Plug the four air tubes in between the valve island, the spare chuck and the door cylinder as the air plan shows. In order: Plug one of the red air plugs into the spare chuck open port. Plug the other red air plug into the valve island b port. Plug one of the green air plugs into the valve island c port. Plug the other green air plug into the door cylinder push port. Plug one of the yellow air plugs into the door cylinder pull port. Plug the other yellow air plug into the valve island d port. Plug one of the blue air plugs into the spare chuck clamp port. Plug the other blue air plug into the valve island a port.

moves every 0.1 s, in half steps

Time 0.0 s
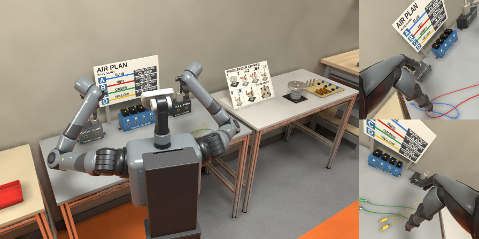C531 R509683622500600500478500598096t517487622i529606624m506607625r482607621e565703569 L390686583500600500523500403096t517513622i529394623m506393625r482393621e364707510

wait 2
Rr501490501
Rr504458495
Rr505437468
Rr504449448
Rr501477454
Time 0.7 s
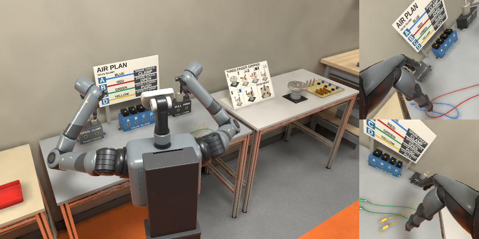C531 R509683622500600500478500598096t517487622i529606624m506607625r487544591e565703569 L390686583500600500523500403096t517513622i529394623m506393625r482393621e364707510

hold
Rr500500492
hold
R500496500t500506502i499494501m500494500
R500490500t500511502i499489501m500488500e508486501
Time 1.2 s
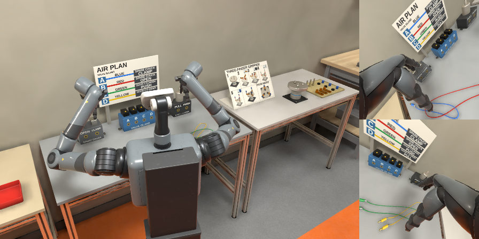C531 R509682622500600500478500598096t517488622i529604624m506606625r487540567e564703569 L390686583500600500523500403096t517513622i529394623m506393625r482393621e364707510

R500490500t500512502i499489501m500488500e508484501
Rt500511500i499488500m500488500e504492500
Rt500509500i499488500m500488500
Rt500509500i499489500m500488500
Rt500511500i499489500m500488500
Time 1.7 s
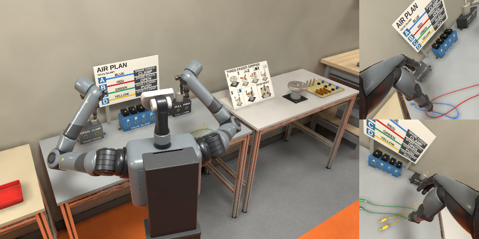C531 R509681622500600500478500598063t517505624i527584625m506585625r487540567e566701569 L390686583500600500523500403096t517513622i529394623m506393625r482393621e364707510

Rt500510500i499488500m500488500
R500492498t500509500i499488500m500488500e500492500 L500492498e500492500
R500478498t500509500i499488500m500488500e500478500 L500478500e500478500
R500464500t500509500i499494500m500495500e500464500 L500464500e500464500
R500454500t500510500i500496500m500495500e498456502 L500454498e500456502
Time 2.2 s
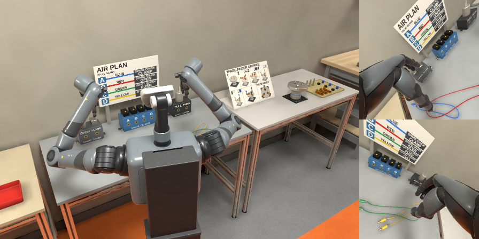C531 R508677622500600500478500598031t517520624i525567625m506568625r487540567e566697569 L389682583500600500523500403096t517513622i529394623m506393625r482393621e364703510

R500450498t500504499i500496499m500496499e498454502 L500450498e500454504
R500452498t501514496i499491498m500490497r500500498e498454502 L500452500e500454504
R500456500t500502500i500499500m500499500r500500501e500458500 L500456500e500456502
R500460500t500505499i500499500m500499500r500501500e500460500 L500460500e500460500
R500460500t501511497i500497499m500497499r500500498e500460500 L500460500e500460500
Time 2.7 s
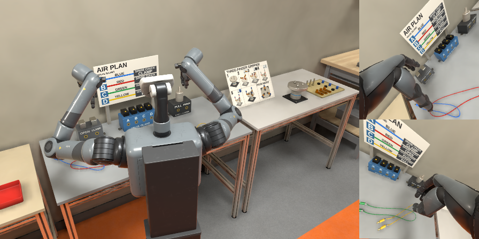C531 R509664622500600500478500598017t517530623i525563624m506563624r487540567e565685570 L390669583500600500523500403096t517513622i529394623m506393625r482393621e364691511

R500462500t500498501i500503501m500503501r500500501e500462500 L500462500e500462500
R500464500i500504501r500499501e500464500 L500464500e500464498
R500462500t499492502e500462500 L500462500e500462498
R500460500e500460500 L500460500e500460498
R500464498e502462498 L500464498e500462496
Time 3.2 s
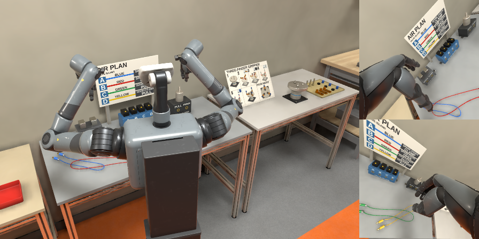C531 R509654622500600500478500598021t517528623i525565625m506566625r487540567e565675570 L389659583500600500523500403096t517513622i529394623m506393625r482393621e364681511

R500474498e504470496 L500476498e500472494
L502488500e500486496
hold
hold
hold
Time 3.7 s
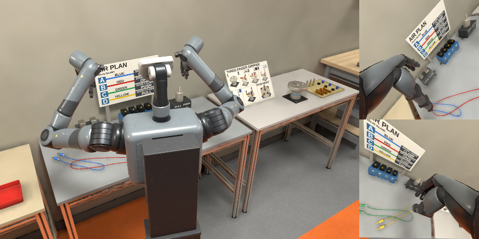C531 R509651622500600500478500598021t517528623i525565625m506566625r487540567e566671569 L390656583500600500523500403096t517513622i529394623m506393625r482393621e364677510

hold
hold
B500500494
B500500484
L500500500 B500500470
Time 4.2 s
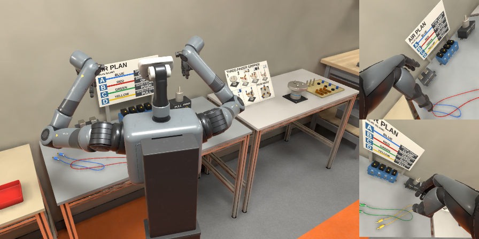C531 R511651622500600500480500598021t517528623i525565625m506566625r487540567e567671568 L391656585500600500522500402096t517513622i529394623m506393625r482393621e365677512

R506500500 L504500502 B500500459
R508500501 B500500449
L506498500 B500500440
B500500433
R502498498 B500500427
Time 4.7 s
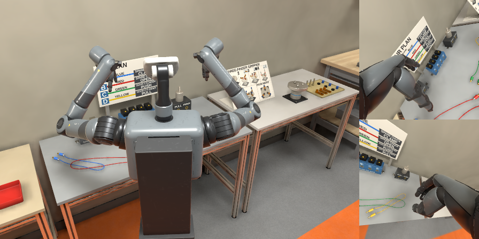C531 R540651614500600500499500600021t517528623i525565625m506566625r487540567e585671550 L415656601500600500502500400096t517513622i529394623m506393625r482393621e375677535

B500500424
L502498500 B500500421
B500500420
B500500420
L500500498 B500500423
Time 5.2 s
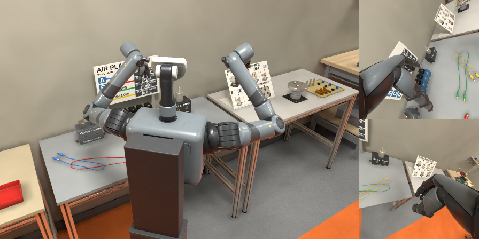C531 R579651592500600500528500596021t517528623i525565625m506566625r487540567e603671518 L456656616500600500473500404096t517513622i529394623m506393625r482393621e398677564

B500500429
B500500436
B500500444
L496500500 B500500453
R496500502 B500500463
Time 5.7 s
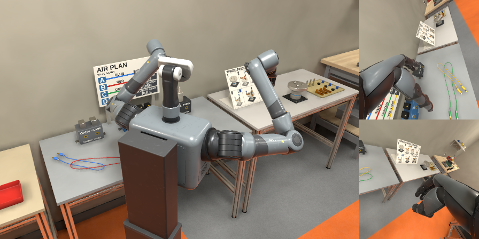C531 R604651568500600500549500587021t517528623i525565625m506566625r487540567e610671490 L489656619500600500452500412096t517513622i529394623m506393625r482393621e421677581

B500500475
L496500502 B500500487
R496498504 L494500502 B503500497
B513500501
B527500501
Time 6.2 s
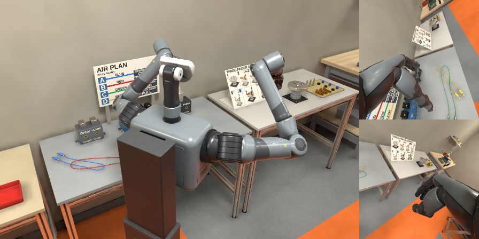C531 R608650563500600501553499585021t517528623i525565625m506566625r487540567e612671487 L496655619500600500448501415096t517513622i529394623m506393625r482393621e427677586

B540500500
B549500500
B555500500
B557500500
B555500500
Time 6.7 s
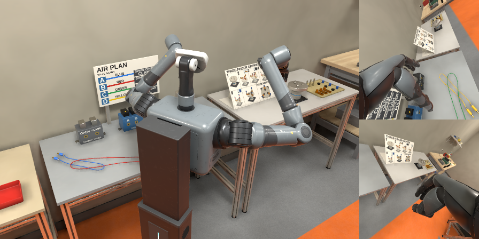C531 R623651587500600500553500585021t517528623i525565625m506566625r487540567e626671509 L511656643500600500448500415096t517513622i529394623m506393625r482393621e441677608

B549500500
B539500500
B527500499
B513500500
B503500502
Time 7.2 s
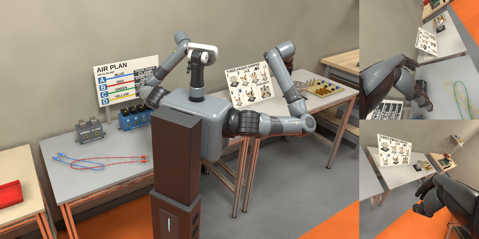C531 R633651603500600500553500585021t517528623i525565625m506566625r487540567e635671524 L521657659500600499448499415096t517513622i529394623m506393625r482393621e451677624

B499500507
B499500513
B500500519
B500500525
B500500530
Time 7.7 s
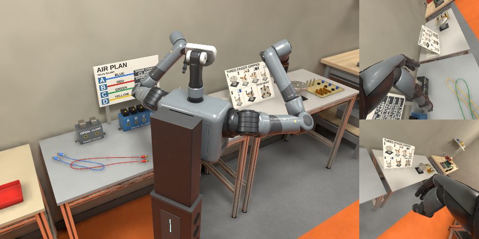C531 R627651608500600500549500587021t517528623i525565625m506566625r487540567e634671530 L513656658500600500452500412096t517513622i529394623m506393625r482393621e445677620

B500500535
L494496496 B500500540
R496498498 B500500545
L498500500 B500500549
B500500554
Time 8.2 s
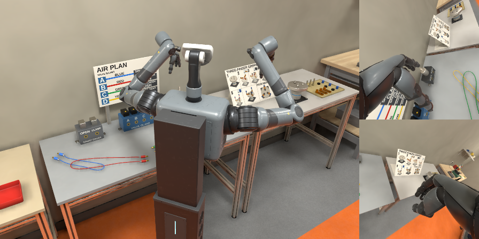C531 R611650625500600500535500594021t517528623i525565625m506566625r487540567e630671549 L490656657500600500466500406096t517513622i529394623m506393625r482393621e429677609

R500500502 B500500558
R498498500 B500500563
B500500566
L498500498 B500500571
B500500574
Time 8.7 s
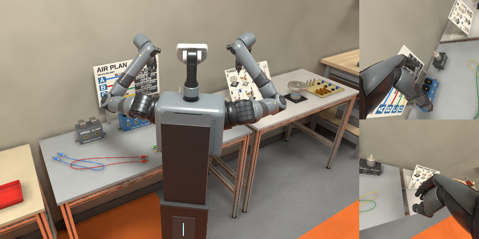C531 R581650646500600500512500599021t517528623i525565625m506566625r487540567e618670577 L456656648500600500490500401096t517513622i529394623m506393625r482393621e408677587

L498500500 B500500577
R498500500 B500500580
B500500582
B500500584
B500500585
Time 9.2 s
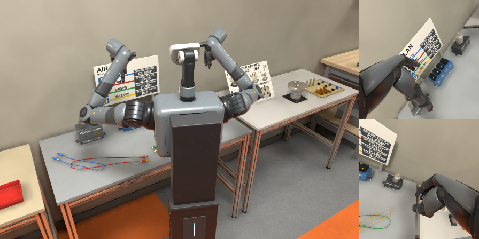C531 R538651661500600500482500598021t517528623i525565625m506566625r487540567e594670605 L418656626500600500519500402096t517513622i529394623m506393625r482393621e390677554

B500500587
B500500588
B500500588
B500500588
B500500589
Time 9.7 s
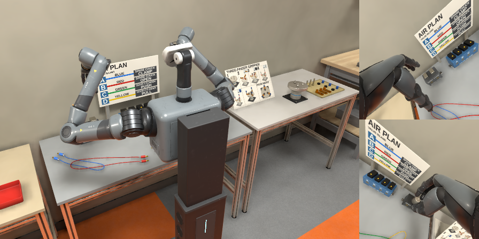C531 R489651662500600500452500588021t517528623i525565625m506566625r487540567e559670627 L386656591500600500549500413096t517513622i529394623m506393625r482393621e383677513

B500500588
B500500587
B500500585
B500500584
B500500581
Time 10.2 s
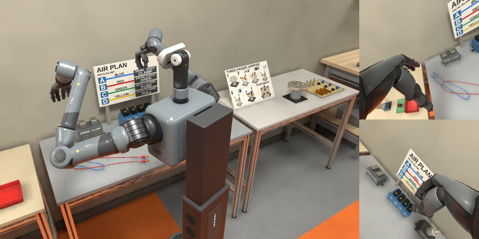C531 R443651648500600500427500568021t517528623i525565625m506566625r487540567e520670637 L367656548500600500574500433096t517513622i529394623m506393625r482393621e389677473

B500500579
B500500576
B500500573
B500500570
R502500500 B500500566
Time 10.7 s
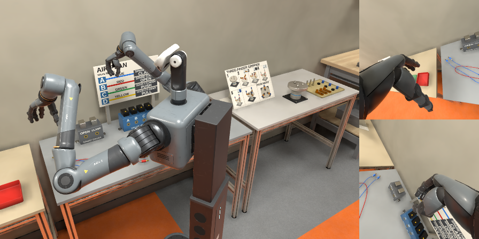C531 R408651624500600500411500545021t517528623i525565625m506566625r487540567e485670635 L363656507500600500590500456096t517513622i529394623m506393625r482393621e404677441

B500500562
B500500557
R502500502 L502498502 B500500552
B500500548
B500500543
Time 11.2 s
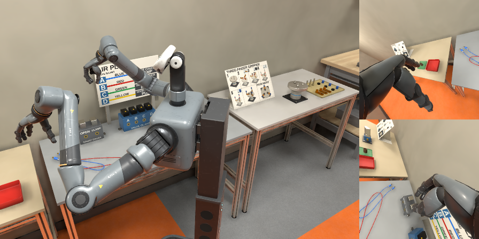C531 R387651600500600500403500526021t517528623i525565625m506566625r487540567e460671627 L367656477500600500597500476096t517513622i529394623m506393625r482393621e421677421

B500500538
B500500533
R502500502 L500500502 B500500528
B500500522
B500500516
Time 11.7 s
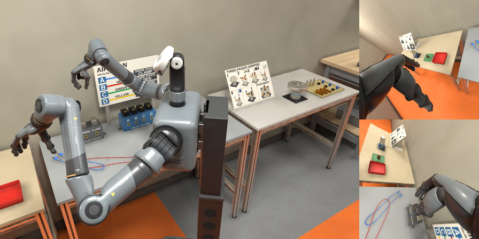C531 R377651585500600500401500514021t517528623i525565625m506566625r487540567e447671620 L372656460500600500599500487096t517513622i529394623m506393625r482393621e432677411

R502498504 L500500504 B500500511
hold
hold
hold
B500500500
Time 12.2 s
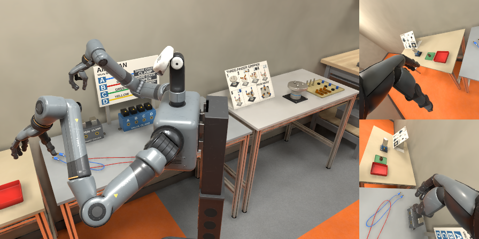C531 R376650583500600500401500512021t517528623i525565625m506566625r487540567e445671619 L373656458500600500599500489096t517513622i529394623m506393625r482393621e434677410

R498498500500500502500
R492496497500502506500
R484492497497504512500e506496506
R478486494495506518500e509494511
R472482494494506524500e511492513
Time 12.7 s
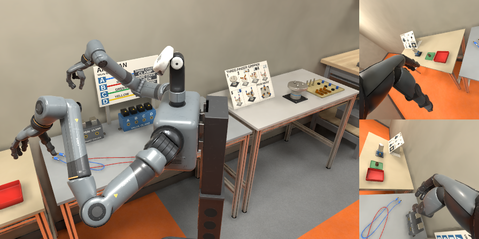C531 R372648582489599498402490516021t517528623i525565625m506566625r487540567e446670620 L373656458500600500599500489096t517513622i529394623m506393625r482393621e434677410

R467476492494506530500e513496513
R463470489492504533500e515494515
R461462485491502537500e517490517
R461456483491500543500e521490520
R464450477490498547500e524488522
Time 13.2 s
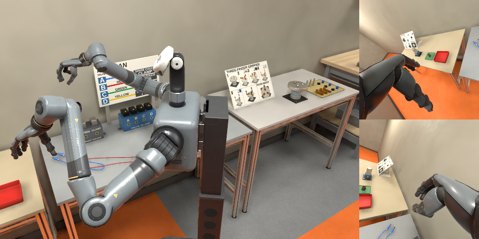C531 R360638578457590492411459520021t517528623i525565625m506566625r487540567e450667624 L373656458500600500599500489096t517513622i529394623m506393625r482393621e434677410

R470448472490492547500e526490522
R477444464490486549500e528488522
R483448457492482548500e528486522
R487464455503478546500e530482522
R489490457515472543500e534484523
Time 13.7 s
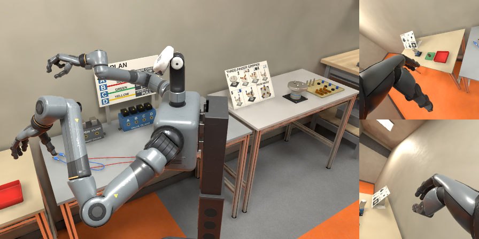C531 R354625567426564481434426508021t517528623i525566625m506566625r487540567e457663630 L373656458500600500599500489096t517513622i529394623m506393625r482393621e434677410

R491524459527470536500e538490523
R493566459538466529500e539492521
R501608458547462521500e541488521
R515646461553456512500e541490519
R532672468556452500500e541492517
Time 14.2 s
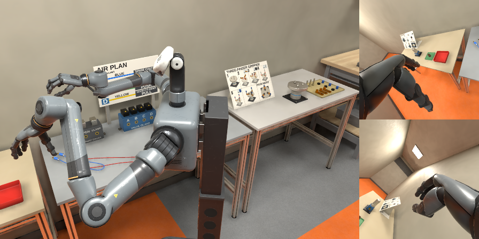C531 R355650556421558478455422456021t517528623i525565625m506566625r487540567e467659636 L373656458500600500599500489096t517513622i529394623m506393625r482393621e434677410

R554690480555450492500e543486517
R577704494553448484500
R597712511552446474500
R616706527547448467500e537480511
R631692542543450463500e535484511
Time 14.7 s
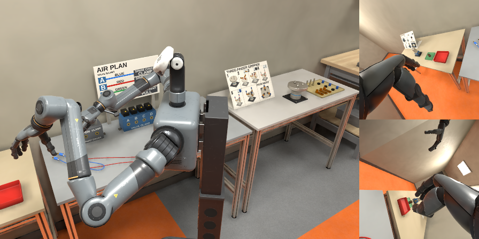C531 R380704558446581478476460411021t517528623i525565625m506566625r487540567e478656639 L373656458500600500599500489096t517513622i529394623m506393625r482393621e434677410

R644678555539454459500
R648654563535458456500
R647630567531462456500
R639604568527468458500
R628582564523472462500
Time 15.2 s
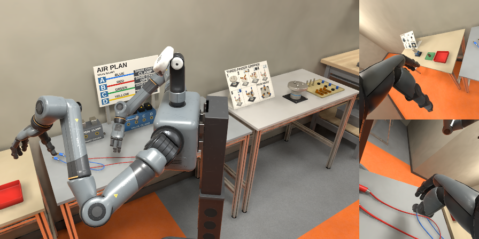C531 R419740575485599492501492400021t517528623i525565625m506566625r487540567e486651641 L373656458500600500599500489096t517513622i529394623m506393625r482393621e434677410

R612562556518478467500
R591544547514482473500
R568530535510486479500
R542518523507492484500
R519508511
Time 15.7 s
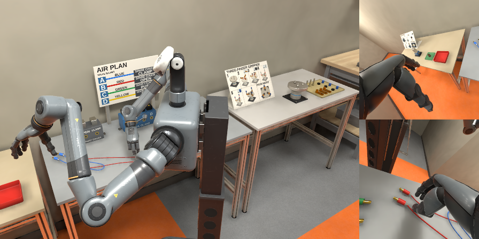C531 R439750585505600501513500401021t517528623i525565625m506566625r487540567e489650641 L373656458500600500599500489096t517513622i529394623m506393625r482393621e434677410

hold
hold
hold
R508504501
R516512503
R524522506
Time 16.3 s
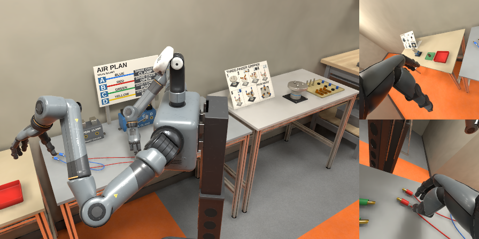C531 R441751585505600501513501401021t517528623i525565625m506566625r487540567e490650641 L373656458500600500599500489096t517513622i529394623m506393625r482393621e434677410

R526530506
R522534504
R514534503500498500500
R508530503
R504526500
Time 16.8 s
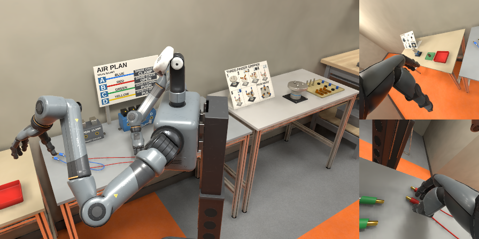C531 R445760586505600501514500401021t517528623i525565625m506566625r487540567e490653641 L373656458500600500599500489096t517513622i529394623m506393625r482393621e434677410

R502520500
R500512500
R500506500
hold
hold
hold
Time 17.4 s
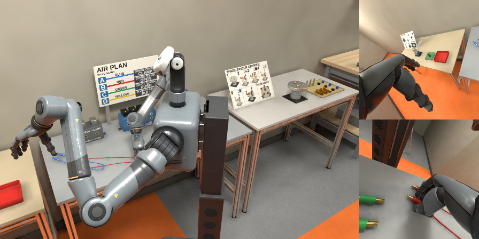C531 R445762586505600501514500401021t517528623i525565625m506565624r487540567e489655641 L373656458500600500599500489096t517513622i529394623m506393625r482393621e434677410

Rt500501501i500497500m500500501
Rt500505501i499494500m500496501
Rt500505500
Rt500507500i499494500m500495500
Rt500508499i499494500m500495500
Rt500502499i500498499m500495500
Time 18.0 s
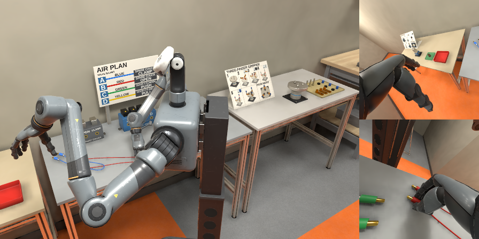C531 R445762586505600501514501401012t517531625i525559626m506560625r487540567e489655641 L373656458500600500599500489096t517513622i529394623m506393625r482393621e434677410

Rt500506499i500496499m500499500
Rt501516495i499492497m500496497r500501498
Rt502526491i499488496m500492496r500500497
Rt503530488i499485494m500489494r500500497
R500504500498500500500m500489495r500500497
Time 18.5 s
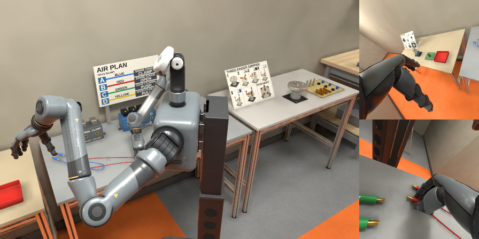C531 R445762586505600502513501401008t516533624i524558625m506558624r487540564e489655641 L373656458500600500599500489096t517513622i529394623m506393625r482393621e434677410

R496494500r500500497
R492480499t504527489r500500497
R482464499504490502500t504522492i499487495m500491496r500500497
R470458498508474503500t504520494i499489496m500492497r500500497
R452458498512460505500t504520493
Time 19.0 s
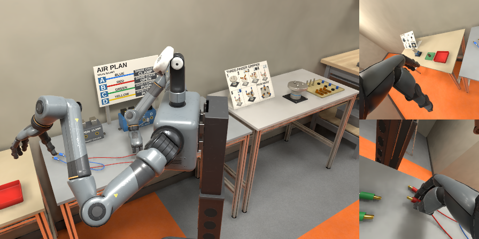C531 R442755586504600504522503403008t516534624i524558625m506559624r487540559e488653641 L373656458500600500599500489096t517513622i529394623m506393625r482393621e434677410

R438462499514452505500t504523492i499487495m500491496r500501498
R430468501516448507500t504525490i499486494m500490495
R426472501515446509500t505528489i499485494m500489495
R426478503515444511500r500501499e427512479
R425482505515444513500t505527489e434506477
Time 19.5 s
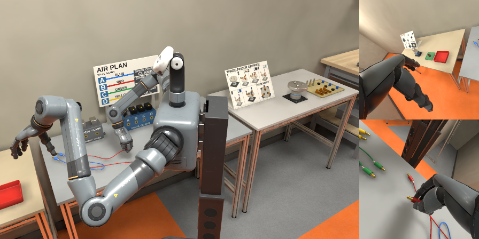C531 R423747587491598516563518425008t516534624i524558625m506558624r487541557e472657637 L373656458500600500599500490096t517513622i529394623m506393625r482393621e434677410

R425486505513446515500r500501499e440506475
R425490507511446517500e448506476
R425492509509446517500t505526490e454502477
R425494511507444517500
R425498513505444518500t505527489
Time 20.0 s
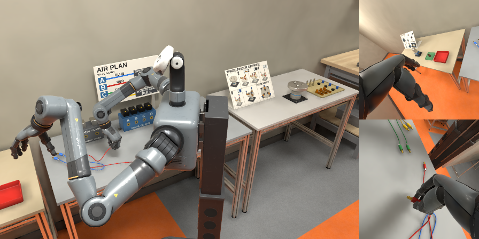C531 R402744589469594514588534467008t517534624i524558625m506558624r486542556e458658631 L373656458500600500599500489096t517513622i529394623m506393625r482393621e434677409

R427500515505446520500
R426502519503446520500
R426504521499446520500
R430508523497446518500
R434512525497450518500
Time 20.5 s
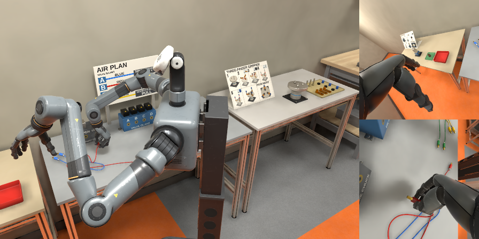C531 R381745594451587494586550512008t517534624i524558625m506558624r486542556e453659628 L373656458500600500599500489096t517513622i529394623m506393625r482393621e434677409

R444514526497456516500
R456516525495464514500
R470514524495474510500
R481514519498486506500
R489510511500494502500t505526490m500490495
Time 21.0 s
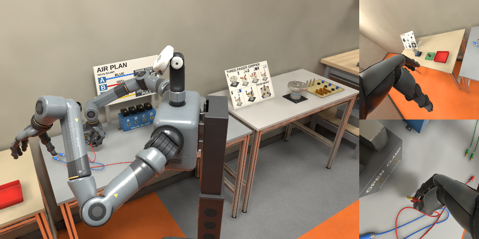C531 R370749599447581476574558534008t517534624i524558625m506558624r486542556e452662627 L373656458500600500599500489096t517513622i529394623m506393625r482393621e434677409

Rt504520493i499488496m500493497
hold
R502498500500500502500
hold
hold
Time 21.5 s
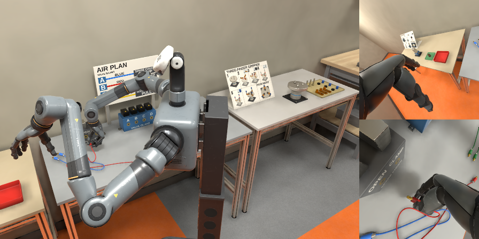C531 R370749600447581475573559535008t517534624i524558625m506558624r486542556e452662627 L373656458500600500599500489096t517513622i529394623m506393625r482393621e434677409

hold
hold
R493500510
R486502523500502500500
R479504537498504498500
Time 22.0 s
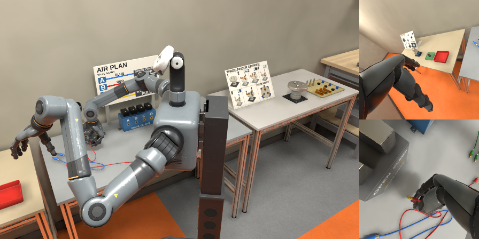C531 R368750603447581475573559534008t517534624i524558625m506558624r486542556e452663627 L373656458500600500599500489096t517513622i529394623m506393625r482393621e434677409

R475506546498504498500
R472506550500504500500
R475506546500504502500
R479504537500504500500t504522492i499486495m500491496
R486504527t504520493i499487495m500492496
